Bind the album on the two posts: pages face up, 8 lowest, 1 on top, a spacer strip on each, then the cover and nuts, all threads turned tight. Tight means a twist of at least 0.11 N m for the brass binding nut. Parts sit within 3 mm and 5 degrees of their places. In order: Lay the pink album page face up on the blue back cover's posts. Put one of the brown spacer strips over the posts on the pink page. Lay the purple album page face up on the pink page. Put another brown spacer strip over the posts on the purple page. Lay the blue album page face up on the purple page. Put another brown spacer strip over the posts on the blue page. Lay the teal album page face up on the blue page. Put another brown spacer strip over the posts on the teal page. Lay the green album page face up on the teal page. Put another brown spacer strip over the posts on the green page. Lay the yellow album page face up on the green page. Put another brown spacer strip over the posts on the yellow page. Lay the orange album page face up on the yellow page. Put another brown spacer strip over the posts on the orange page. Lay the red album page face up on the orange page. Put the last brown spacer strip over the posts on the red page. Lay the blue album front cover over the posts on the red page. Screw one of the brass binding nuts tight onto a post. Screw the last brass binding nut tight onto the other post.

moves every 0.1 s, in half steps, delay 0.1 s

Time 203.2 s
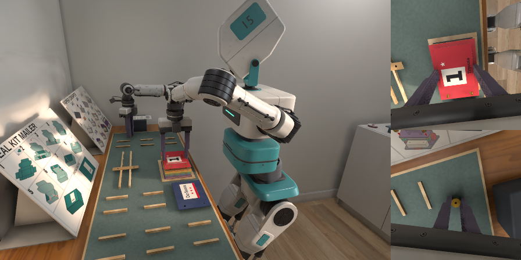C520 R411624551500600500517500598020e479563583 L482613466500600500597500525084e515526402

L500506500
L500502500500500500500
hold
hold
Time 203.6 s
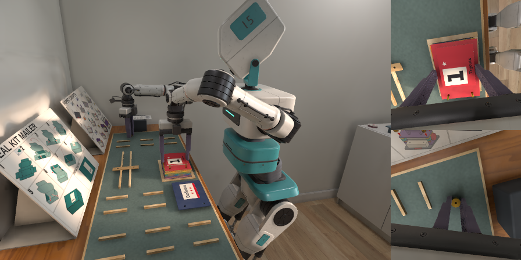C520 R411624551500600500517500598020e479562583 L482615466500600500597500524094e515526402

hold
L498490500
L492480499
L470468497
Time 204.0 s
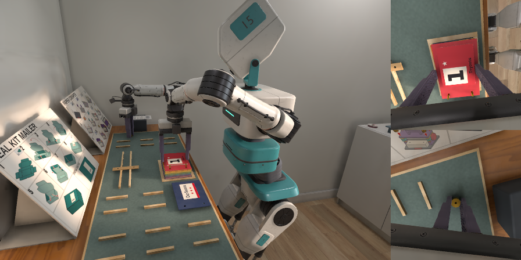C520 R411624551500600500517500598020e479563583 L482613466500600500597500524094e515526402

L446462494500500500523
L425474490
L409490488
L399500487
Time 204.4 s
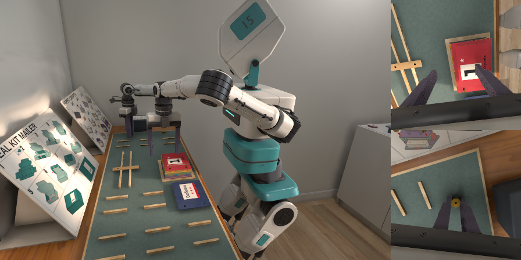C520 R411623551500600500517500598020e479563583 L469607465500600500597500524102e513526404

L397504484
L397514484
L399524487
L409530488
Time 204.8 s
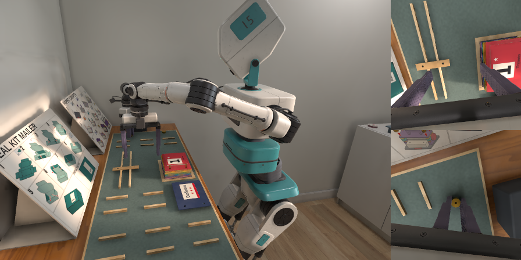C520 R411623551500600500517500598020e479562583 L446609462501600500597499524117e506534414

L423530490
L448522494
L474514498
L490506498
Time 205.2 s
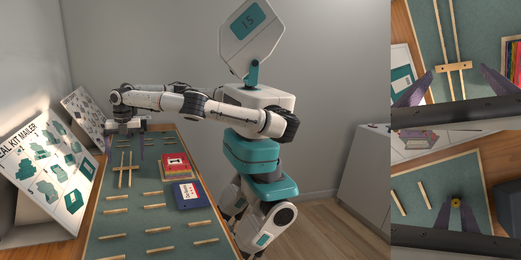C520 R411624551500600500517500598020e479562583 L432614460501600500597499524117e500545428

hold
hold
L498506500
L496514499
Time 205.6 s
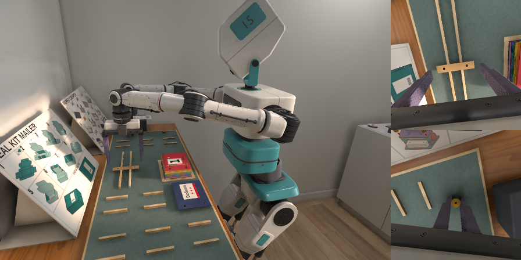C520 R411624551500600500517500598020e479563583 L432615460500600500597500524117e500546429

L498522502
L498526502
L500526500
L500522500
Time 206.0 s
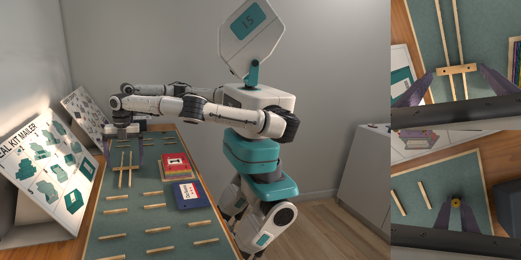C520 R411624551500600500517500598020e479563583 L431620460500600500597500524117e500548430

L500516500
L500508500
hold
L500500500
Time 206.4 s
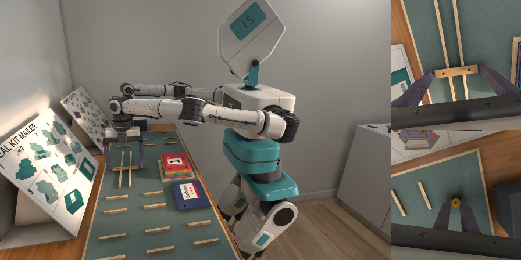C520 R411624551500600500517500598020e479563583 L431623460500600500597500524117e499550429

L500500500500500500483
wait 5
L500500500500500500494
hold
hold
L502490500
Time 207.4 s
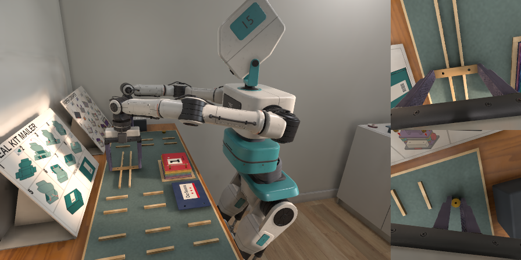C520 R411624551500600500517500598020e479563583 L431623460500600500597500524104e499550429

L510476502
L529454507
L551438512
L575440515
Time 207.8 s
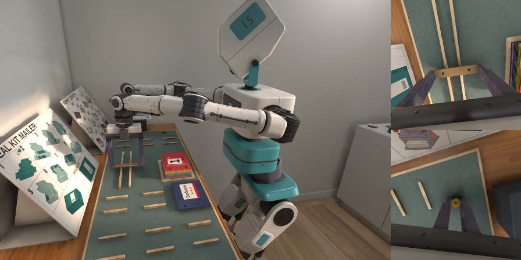C520 R411624551500600500517500598020e479562583 L433619460500600500597500525104e501545426

L592454520
L600474521
L602492524e531458458
L602502524
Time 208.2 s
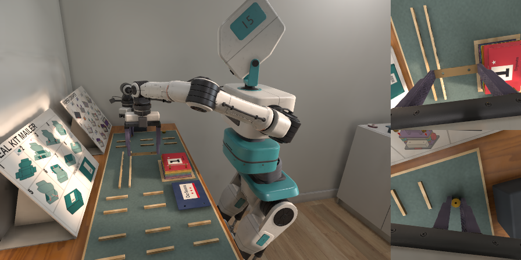C520 R411624551500600500517500598020e479563583 L453607465499600500597501524104e507532413

L600504521
L588504520
L574504517
L549504512
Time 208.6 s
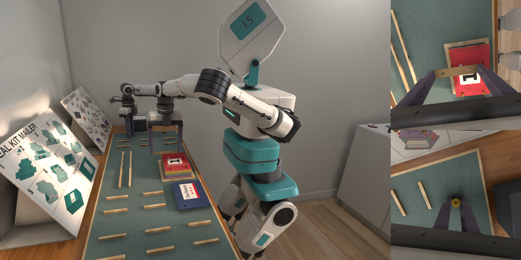C520 R411624551500600500517500598020e479562583 L474607469499600500597501524104e513525407

L523502506
L510502502
hold
L500500500
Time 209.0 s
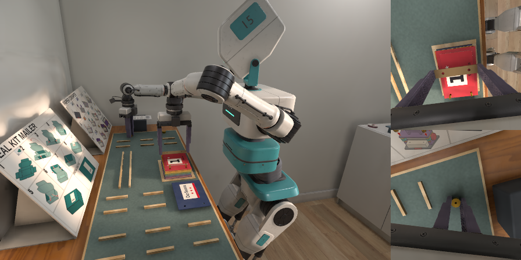C520 R411624551500600500517500598020e479562583 L481608471500600500597500524104e514524406

hold
hold
L501500494
L505502483
L511502457
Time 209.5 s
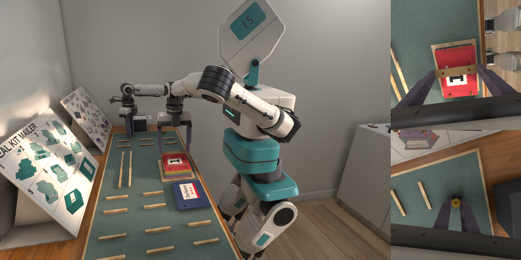C520 R411624551500600500517500598020e479562583 L481608470500600500597500524104e514524405

L516502436
L519502426
L517502428
L512504449
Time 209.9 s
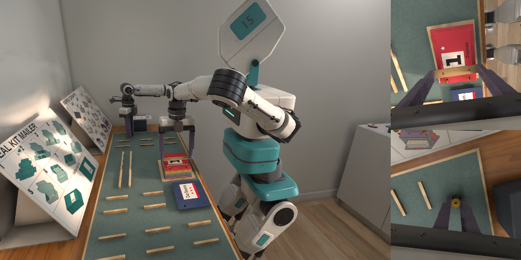C520 R411624551500600500517500598020e479562583 L485609456500600500597500525104e521524394

L508506475
L504506488
L501508494
L501508496
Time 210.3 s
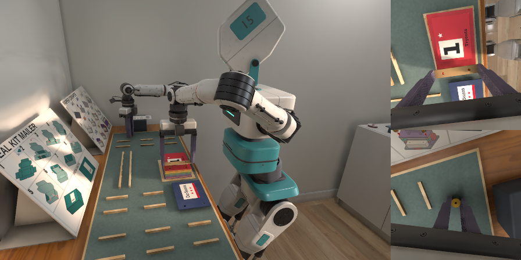C520 R411624551500600500517500598020e479562583 L486610450500600500597500525104e524525388

L500508498
L500512500
L500520500
L500516502
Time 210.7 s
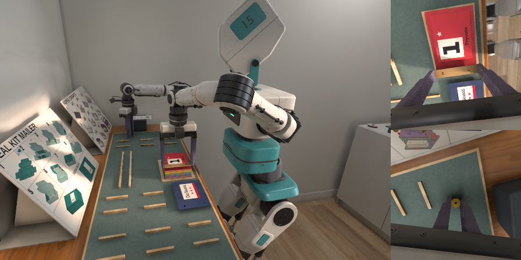C520 R411624551500600500517500598020e479562583 L486612450500600500597500524104e524526388

L500510502500500500510
hold
hold
hold
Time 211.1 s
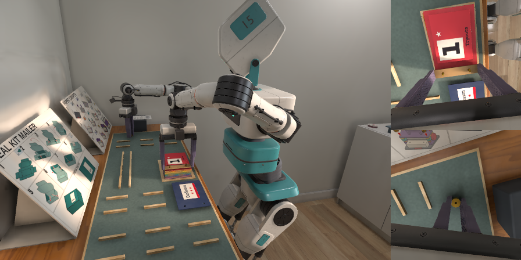C520 R411623551500600500517500598020e479562583 L486614450500600500597500524104e523527388

hold
hold
hold
hold
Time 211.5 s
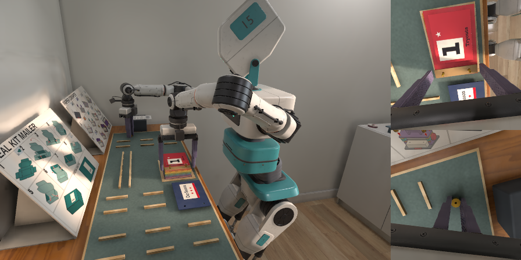C520 R411624551500600500517500598020e479562583 L486614450500600500597500524114e523527388

L500492498
L501480496
L503470490
L510464477500500500506
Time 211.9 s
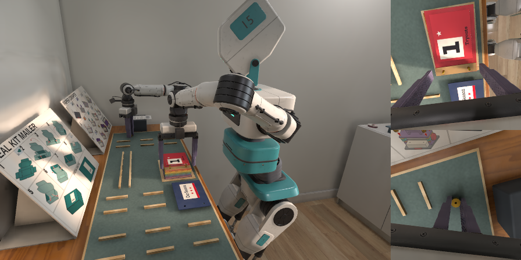C520 R411624551500600500517500598020e479562583 L486611449500600500597500524114e524527387

L519474452
L529492432
L537504417e568514438
L538512413e572522438
